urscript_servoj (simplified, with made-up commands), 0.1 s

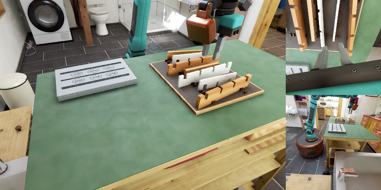R joints -24 13 79 0 88 71, 727 297 1010, 0 -1 -100, 74 68 -1, 28. Base. Camera 1261 112 1253, -79 -4 -62, -5 100 0
servoj([-0.4214, 0.2262, 1.3747, -0.0051, 1.5432, 1.2476])
rq_move(191)
set_base([0.000, 0.000, 0.0000])

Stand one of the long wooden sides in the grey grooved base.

servoj([-0.4649, 0.3018, 1.3132, -0.0025, 1.5228, 1.4380])
rq_move(192)
set_base([0.000, 0.000, 0.0001])
